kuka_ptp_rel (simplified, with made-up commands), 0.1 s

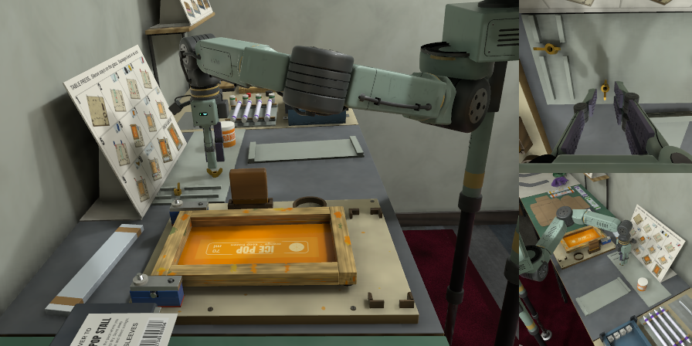R joints -44 107 88 98 73 90 -54, 734 -64 54, 0 0 -100, -1 -100 0, 28. Torso joints 586. Base. Camera 529 888 454, 9 -90 -42, -100 -7 -7

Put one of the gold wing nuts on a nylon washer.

PTP_REL {A1 0.06, A2 -0.34, A3 0.32, A4 0.07, A5 0.37, A6 -0.26, A7 0.45}
